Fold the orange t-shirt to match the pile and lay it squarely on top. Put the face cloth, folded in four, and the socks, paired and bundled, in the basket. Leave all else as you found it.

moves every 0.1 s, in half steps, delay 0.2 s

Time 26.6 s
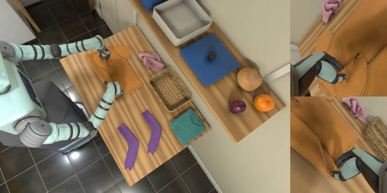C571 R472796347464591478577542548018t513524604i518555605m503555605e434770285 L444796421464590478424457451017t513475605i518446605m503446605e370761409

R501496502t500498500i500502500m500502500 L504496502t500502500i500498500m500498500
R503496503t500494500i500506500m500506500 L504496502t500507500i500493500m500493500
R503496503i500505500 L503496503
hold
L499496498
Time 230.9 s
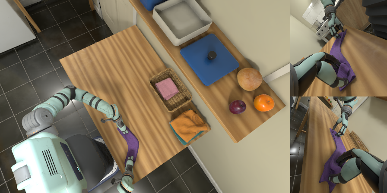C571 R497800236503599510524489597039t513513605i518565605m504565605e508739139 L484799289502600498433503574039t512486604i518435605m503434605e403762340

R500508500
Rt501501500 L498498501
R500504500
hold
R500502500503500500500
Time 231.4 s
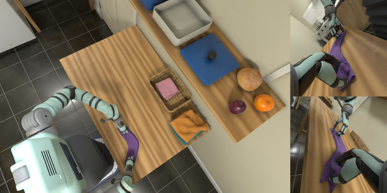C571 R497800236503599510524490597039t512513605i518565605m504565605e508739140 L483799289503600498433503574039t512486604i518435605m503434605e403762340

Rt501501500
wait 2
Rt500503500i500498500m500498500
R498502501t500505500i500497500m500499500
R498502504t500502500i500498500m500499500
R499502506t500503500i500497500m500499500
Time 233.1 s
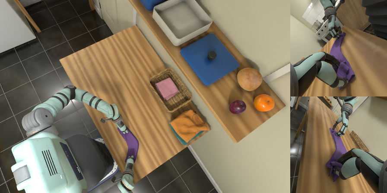C571 R498801238502599511524489597000t513536601i517549603m504549603e508741142 L483799289503600498433503574039t512486604i518435605m503434605e403762340

R499502506t503517492i500484493
Rt503518491i500484493m500494498
R500502503
R501502504
R501502504t504519491i503483493
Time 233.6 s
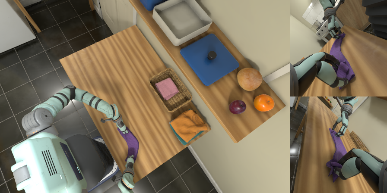C571 R498801240502599511523489597000t512536601i514548604m503547603e508742143 L483799289503600498433503574039t512486604i518435605m503434605e403762340

Rm501494498
hold
Rt503520491i501482493
Ri500482492m500494497
Rt503521490
Ri501481491m500493497
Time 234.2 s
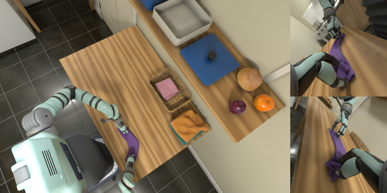C571 R498801240502599511523488597000t513535602i515548605m504546603e509742143 L483799289503600498433503574039t512486604i518435605m503434605e403762340

hold
hold
Rm501493497 L494494502509500508500
Rt502522489 L491490508518500519500
L486492514518500519500
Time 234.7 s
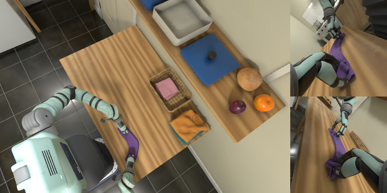C571 R498801240503599511524488597000t514535602i518548605m503546604e509742143 L483799290500600501433500574039t512486604i518435605m503434605e404761340

L481494521516500513500e507484512
L474496526508500507500
L471498531
L472496533
L474490531497500497500
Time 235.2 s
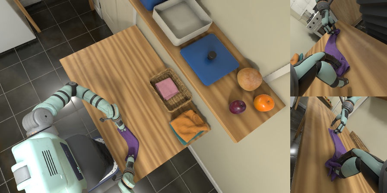C571 R498801240502599511523488597000t515536602i519548605m503546604e509742143 L478798295490599511433485573040t512487604i518435605m503434605e406757343

L478480530493500495500
L483470527492500493500
L484468525493500495500
L486470527495500497500
L484470528495500497500
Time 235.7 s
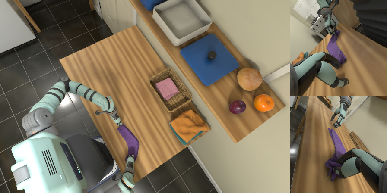C571 R498801240503599511524488597000t515536602i519548605m503546604e509742143 L472793303494600507433491574040t512487604i518435605m503434605e396753348

L484472531496500495500
L485474533497500497500
L485476533496500498500
L486476534
L486478534499500498500e477486506
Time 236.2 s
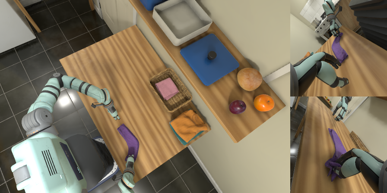C571 R498801240503599511524488597000t515536602i519548605m503546604e509742143 L468786313498600502433497574040t512487604i518435605m503434605e386746353

L485478533497500497500
L485478533
L486478534499500498500
L488478533499500498500
L492486519
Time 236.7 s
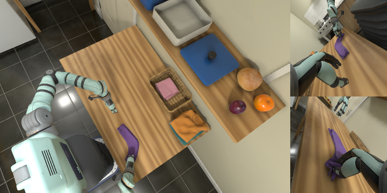C571 R498801240503599511524488597000t515536602i519548605m503546604e509742143 L465780321500600500433499574040t512487604i518435605m503434605e381742355

L497494505
hold
hold
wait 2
R500484503494500502500
R501470507487500503500
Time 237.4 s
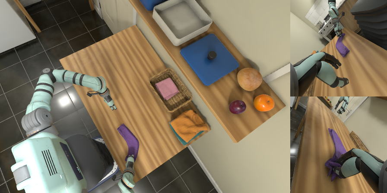C571 R498801240503599511524488597000t515536602i519548605m503546604e509742143 L464778325500600500432500574040t512487604i518435605m503434605e378739355

R502466512484498503500
R501466514483494504500i498480491
R501466520483492504500m501493497
R503468526483490504500i498480491
R503470529483490504500t502523488
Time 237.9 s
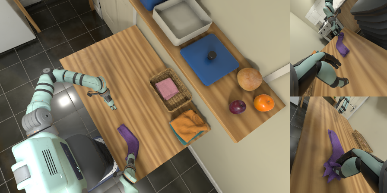C571 R499794243500600498521502598000t514535602i517548605m503545603e515738150 L464778325500600500433500574040t512487604i518435605m503434605e378739355

R503474526484490503500
R501482517491494502500
hold
R499496498500500500500
hold
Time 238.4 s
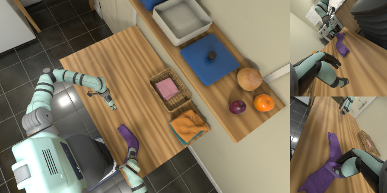C571 R499788249498599486514514598000t515535603i519547605m504545604e523733163 L464779325500600500433500574040t512487604i518435605m503434605e378738355

R498498501499498498500
R497490515494490499500 L499498498
R494482531487480500500
R489482537484474500500
R487484538484474500500
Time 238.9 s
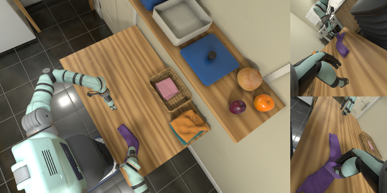C571 R499787251499598483508517598000t515535603i519547605m504544604e525732166 L464778325500600500432500574040t512487604i518435605m503434605e378738355

R489488537484476500500
R489492537484476500500i497480491
R488498536486474498500
R488502536486476496500t501524488m500493497
R486506534485476494500i497480490
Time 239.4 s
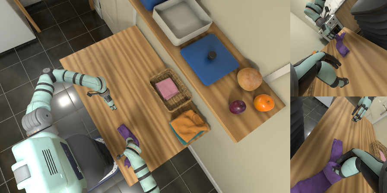C571 R496784262505595468485533593000t515535603i519547606m504544604e529728186 L464778325500600500433500574040t512487604i518435605m503434605e378738355

R486506534485476494500
R485508533486476496500t501525487
R485510533486476496500i498479490m499493496
R487514531485476494500
R484516531485478491500
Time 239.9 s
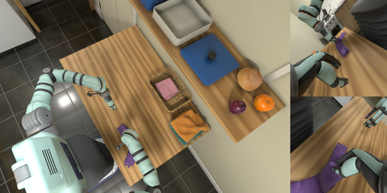C571 R493787271518588457466547581000t515535603i518547606m505543604e527727205 L464779325500600500433500574040t512487604i518435605m503434605e378738355

R484518531487480490500
R484522528488480492500
R483524527488480492500
R486526524488482492500
R493514513
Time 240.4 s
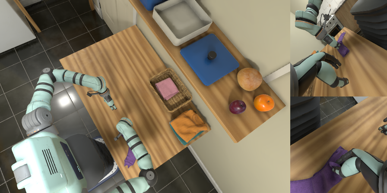C571 R490792280534580450455560566000t515535603i518547606m503542603e520728222 L464779325500600500433500574040t512487604i518435605m503434605e378738355

R497502503500496497500
hold
hold
hold
hold
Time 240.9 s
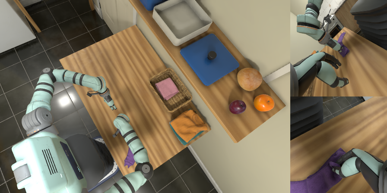C571 R489795283540576450452565560000t515535603i518547606m503542603e515730229 L464778325500600500433500574040t512487604i518435605m503434605e378738355

R497498500505500506500t501523489i498480491m501495498
R496498501510502510500t500512495i499488495m501500500
R496500501514502512500t498497500i499501498m501508501
R495498504514500512500t497496501i499501499m500506501
R495498504516500513500t497489501i500507499m500511501
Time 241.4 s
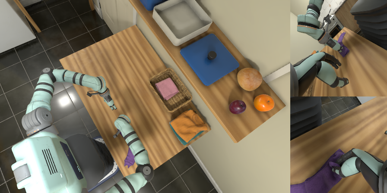C571 R488796284536581453450559563000t515534603i518547606m503543604e516731227 L464779325500600500432500574040t512487604i518435605m503434605e378738355

R495498504518500513500t498492501i500505500m500505501
R494500502520500515500t499490500i500508500m500508500
R494500502520500515500t500497500i500502500m500502500
R495498504520500515500t501494500i500506500m500506500
R495498504520500515500t501498500i500502500m500503500
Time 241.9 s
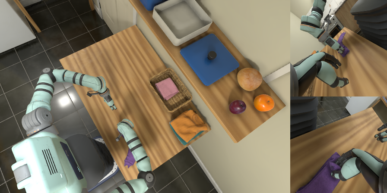C571 R486796286524592470443539572020t512523604i518556605m503556605e519738217 L464779325500600500433500574040t512487604i518435605m503434605e378738355

R494500505521500516500t500496500i500505500m500505500
R492500506521500516500t500498500i500502500m500502500
R491500508520500515500t500497500i500503500m500502500
R492500509520500515500
R490500510520500515500
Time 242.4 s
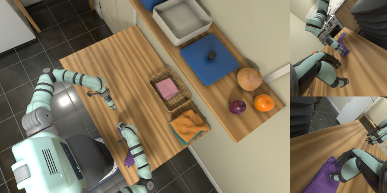C571 R484797289511598486439518577028t513519604i518560605m503560605e519744210 L464779325500600500433500574040t512487604i518435605m503434605e378738355

R489498512517500512500
R486496514514500512500
R486496514513500510500
R491496508
R497498500504500502500
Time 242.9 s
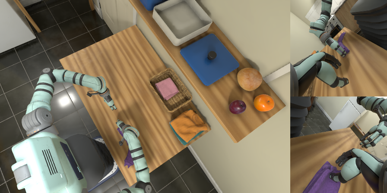C571 R481797293498600502438498578031t513517604i518562605m503561605e516751205 L464779325500600500433500574040t512487604i518435605m503434605e378738355

hold
hold
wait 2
R497496497
hold
R499498496
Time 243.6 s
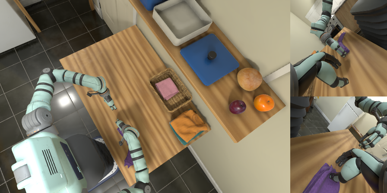C571 R480797294497600504438494578031t513517604i518562605m503561605e515752205 L464779325500600500433500574040t512487604i518435605m503434605e378738355

hold
hold
hold
R499464496500508500500t500499500i500501500m500502500e507490499
R501434492500516500500e518476493
R510438471500524500500e523476471
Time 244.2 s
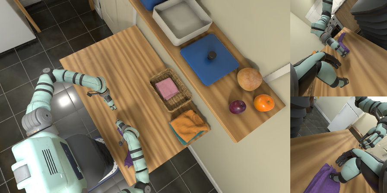C571 R480794294497600504440495580032t513517604i518562605m503561605e516752204 L464779325500600500433500574040t512487604i518435605m503434605e378739355

R519454447498530501500t500499500e523482446
R524464432498530501500e519486428
R530470422500528500500t500499500i500501500e514486419
R529480418500530500500e508488411
R526488415498532501500t500499500m500501500e500490408
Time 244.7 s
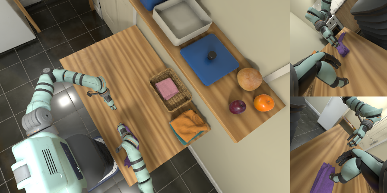C571 R485782280498600505463495593034t512516604i518563605m503563605e521746188 L464778325500600500433500574040t512487604i518435605m503434605e378738355

R525496413497530500500e490492405
R522504413499530498500e482492401
R521510411500532500500
R518512414498532501500t500499500i500501500
R514516422497530500500
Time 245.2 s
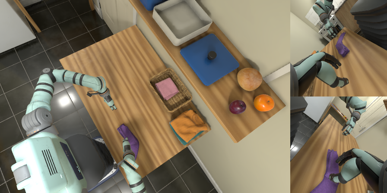C571 R492781259499600506489494599035t512515604i518563605m503564605e520744167 L464778325500600500433500574040t512487604i518435605m503434605e378738355

R512522432499530498500
R508540443500530500500
R505554452500526500500
R503538469499514498500
R498512488499504498500
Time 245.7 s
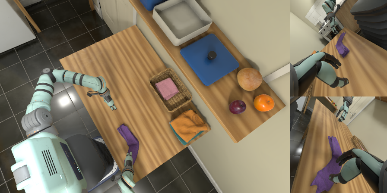C571 R495790240500600505518495598037t512515604i518564605m503564605e509743144 L464778325500600500433500574040t512487604i518435605m503434605e378739355

R499500498
hold
R500498500
R501506504
R502514509
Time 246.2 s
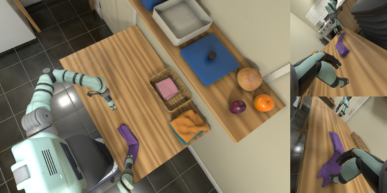C571 R496793238501600505522495597037t512515604i518564605m503564605e505745140 L464779325500600500433500574040t512487604i518435605m503434605e378739355

R503518507
R503518507
R501510504
hold
R499498498
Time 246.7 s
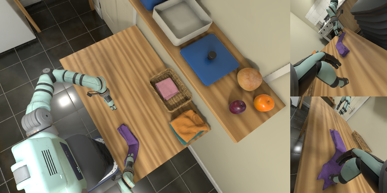C571 R497798240501600505522495597037t512515604i518564605m503564605e504748142 L464778325500600500433500574040t512487604i518435605m503434605e378738355

hold
hold
hold
R500496500
hold
R500498500
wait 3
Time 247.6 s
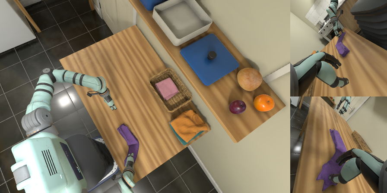C571 R497798240501600505522495597037t512515604i518564605m503564605e504748142 L464778325500600500433500574040t512487604i518435605m503434605e378738355

R497504500
R497510500
R499508498
R499508498
R499506498
R499504498
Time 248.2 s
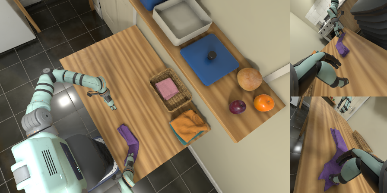C571 R497800240501600505522495597037t512515604i518564605m503564605e503749143 L464778325500600500433500574040t512487604i518435605m503434605e378738355

Rt501500500
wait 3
Rt502499501
hold
hold
Rt501502500i500498500m500498500
R500502500t501505499i500497500
R500502503t502516497i500491499m500495499
R501502504t503526493i499485497m500492498
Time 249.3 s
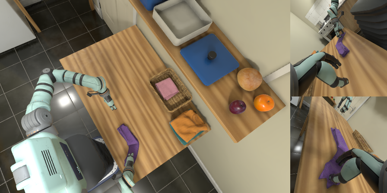C571 R497801240501600504522496598035t512515604i518563605m503563605e503750143 L464778325500600500433500574040t512487604i518435605m503434605e378739355

R501500504t503527491i499483495m501490497
R498498504t502520492i500486495m501491497
R498498504t501511496i500490497m500493499
R500500503m500495500
R500500503t501511495i499488496m500495499
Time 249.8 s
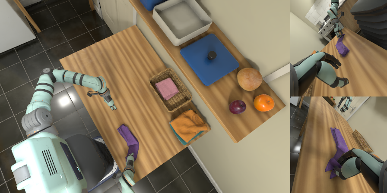C571 R497801241501600505522495597001t514537599i517550603m504553602e503751144 L464778325500600500433500574040t512487604i518435605m503434605e378739355

R500500503t501512495m500495499
R501502504t501513494i500487496m500494499
R501502504t501515493i500486495m500494498
R501502504t501516492i500485494m500494498
R501502504t501518492i499485494m500493498
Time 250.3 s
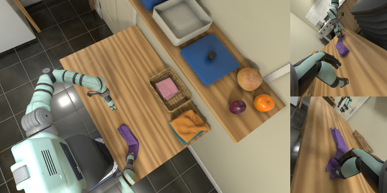C571 R498801243501600505522495597000t515537601i518550604m504549603e504751145 L464778325500600500433500574040t512487604i518435605m503434605e378738355

R501502504
R500502503t501518491i498484493
R500502503t501519491i499483493m501493497
hold
hold
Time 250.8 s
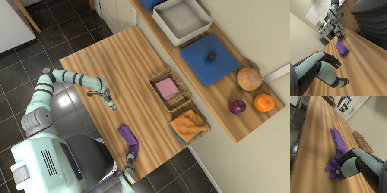C571 R498801244501600505522495597000t514537601i516550604m503548604e504752146 L464778325500600500433500574040t512487604i518435605m503434605e378739355

Rt502519490i501482493m500493497
Rt502520490
Ri499482492m500492496
Rt501521489
Rm501492497
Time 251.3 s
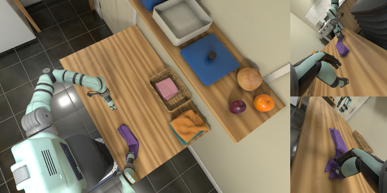C571 R498801244501600505522495597000t516537602i521549605m503548604e504752146 L464778325500600500433500574040t512487604i518435605m503434605e378739355

R499502498i493486494
hold
Rt503521489i495485493
Rt505521489i500483492
R500492500497500500500
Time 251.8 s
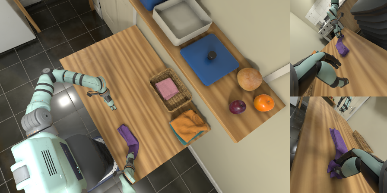C571 R498801244501600505522495597000t511538602i516547604m504546604e504752147 L464778325500600500433500574040t512487604i518435605m503434605e378738355

R501480502494502502500
R501470507491500502500
R500466510490496500500
R501466514488494502500
R501468517484490503500
